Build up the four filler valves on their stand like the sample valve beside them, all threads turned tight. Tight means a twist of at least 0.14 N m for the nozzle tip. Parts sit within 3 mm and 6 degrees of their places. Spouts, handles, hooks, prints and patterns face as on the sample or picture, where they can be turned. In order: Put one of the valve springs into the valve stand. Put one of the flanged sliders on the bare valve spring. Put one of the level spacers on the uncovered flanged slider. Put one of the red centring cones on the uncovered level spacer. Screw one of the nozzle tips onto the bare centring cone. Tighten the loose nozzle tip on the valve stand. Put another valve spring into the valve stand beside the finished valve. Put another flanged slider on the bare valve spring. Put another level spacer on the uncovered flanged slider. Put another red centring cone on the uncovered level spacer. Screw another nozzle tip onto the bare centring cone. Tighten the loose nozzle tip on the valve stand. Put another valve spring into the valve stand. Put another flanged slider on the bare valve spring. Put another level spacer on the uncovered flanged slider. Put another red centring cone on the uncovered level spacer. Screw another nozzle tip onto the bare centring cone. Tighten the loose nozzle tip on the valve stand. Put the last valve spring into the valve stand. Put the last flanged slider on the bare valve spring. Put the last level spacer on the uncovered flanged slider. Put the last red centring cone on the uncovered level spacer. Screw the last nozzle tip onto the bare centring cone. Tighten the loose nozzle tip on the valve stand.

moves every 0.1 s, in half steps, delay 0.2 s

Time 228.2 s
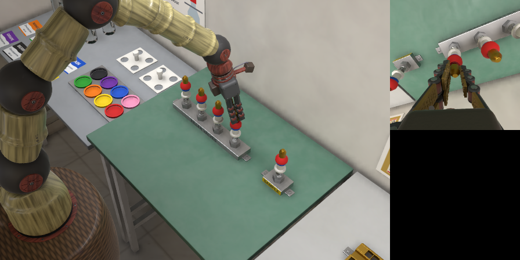C547 R524764512523597509464500593020e442629459

hold
R497500500500500500510
R497500500500500500508
hold
hold
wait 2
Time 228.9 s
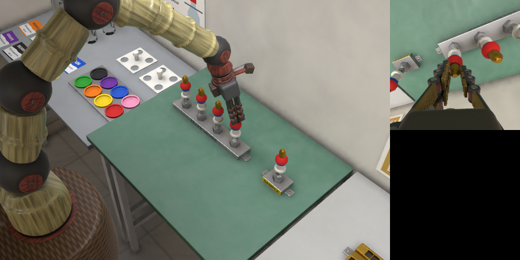C547 R524764512522597509464500593022e442629459

R500494497499500504500
R500494497496500513500
R504494499493500518500
R506496500493500521500
R503498500493500521500
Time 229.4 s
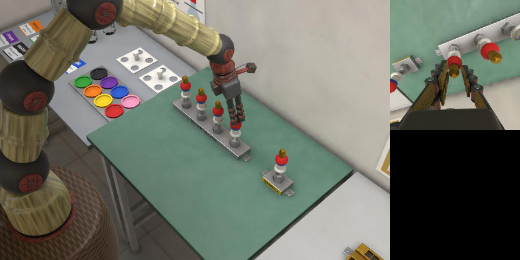C547 R524764512517598506464500593028e443630460

R501496499493500521500
R500496497493500515473
R500498497
hold
hold
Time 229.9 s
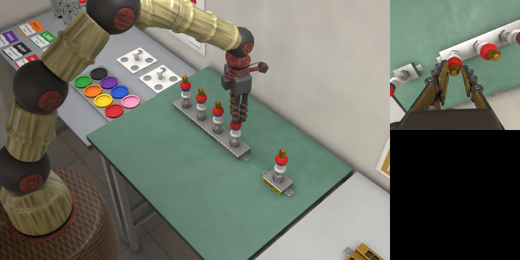C547 R525764512500600500464500593028e451635463

hold
hold
R499496499501546501500
R499496499501594501500
R499496499500614500500
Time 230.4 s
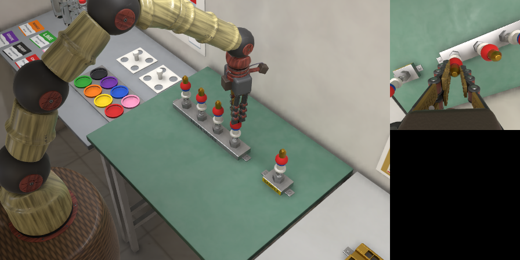C547 R525764512500600500475500597019e452636463

R499496499500614500500
R499496499500614500500
R499496499500616500500
R499496499500616500500
R499496499500616500500
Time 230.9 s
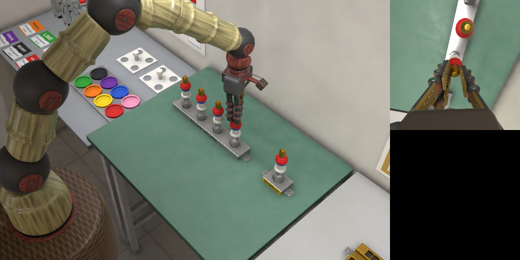C547 R525764512500600500571500571019e452636463

R497496497501614501500
R497496497501614501500
R497496497500616500500
R497496497500616500500
R496496499501616501500
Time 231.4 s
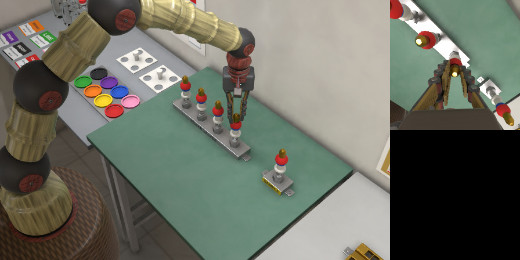C547 R525764512500600500599500485019e452636463

R496496499501616501500
R496496499500616500500
R496496499501614499500
R496496499503614500500
R496496499503616500500
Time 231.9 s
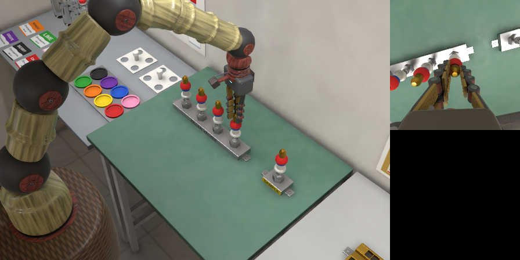C547 R525764512500600499526499404019e451636463

R497496500501616501500
R497496500503616500500
R497496500503614500500
R497496500503614500500
R497496500503616500500
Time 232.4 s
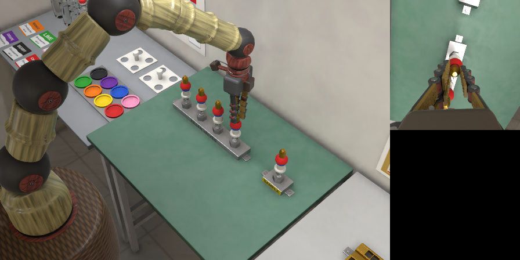C547 R525764512500600499430499429019e451636464

R497496500503616500500
R499494501501616499500
R499494501501616499500
R499494501501614499500
R499494501501606499510
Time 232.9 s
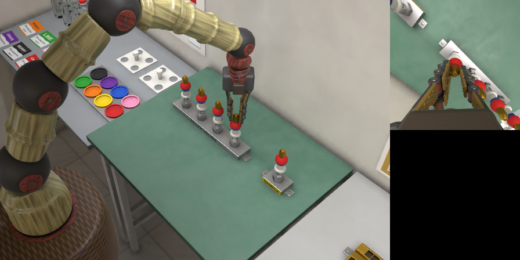C547 R525765512499600500403500525019e452636463

R499494501501570499509
hold
hold
R497498497
hold
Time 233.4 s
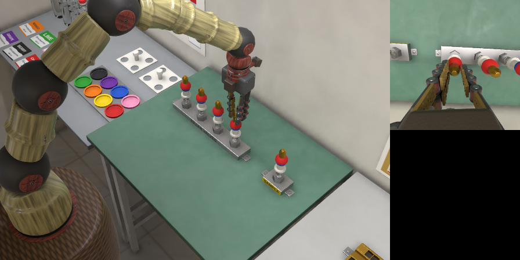C547 R525764513500600500428500569028e451636463

R500498497500492500500
R500498497500454500500
R497498497500412500500
R497496497500390500500
R499496499500386500500
